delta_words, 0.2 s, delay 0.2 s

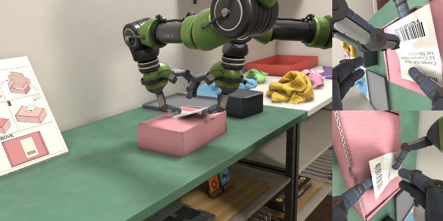R 78 253 1029, -60 67 45, -53 -75 40, 43, tips 0 -34 145, 12 27 147, -12 26 146. L 40 251 1088, 66 62 42, -53 78 -33, 75, tips 0 45 145, 12 -48 146, -12 -47 147. Base. Camera 1189, -1 26 97, 100 6 0

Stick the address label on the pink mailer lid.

R right 8 up 9 near 7 tipnear 2 tipright 3 open 34t500487500i500519500m500520500 L right 1 down 11 near 2 tipright 1 open 36t500536492i500500500m500500500
